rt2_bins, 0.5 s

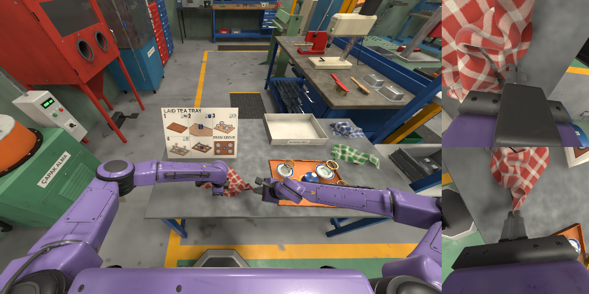R 415 -172 878, 36 35 -86, 93 -19 31, 2. L 433 13 814, 0 0 -100, -100 4 0, 3. Base. Head 0 50. Camera 127 0 1541, 64 0 -77, 0 -100 0

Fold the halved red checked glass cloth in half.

0 128 131 142 114 140 132 255 126 136 159 128 128 128 248 128 128 128 128 128
